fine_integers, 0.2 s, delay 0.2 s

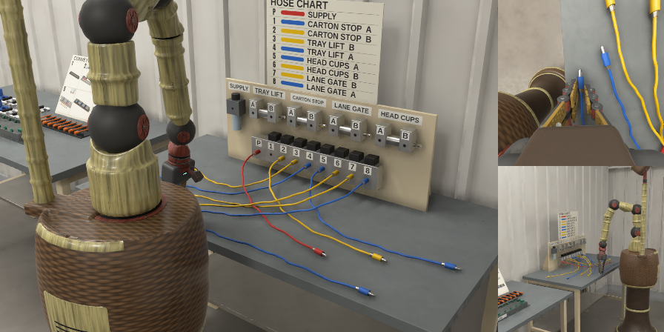R 380 93 23, 4 17 -98, 97 -26 -1, 14. Base. Camera -929 -726 805, 85 37 -38, 39 -92 -2
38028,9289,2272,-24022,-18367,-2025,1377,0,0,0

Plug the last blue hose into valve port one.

39406,8789,4607,-24437,-17938,-2119,0,1,-3,-1
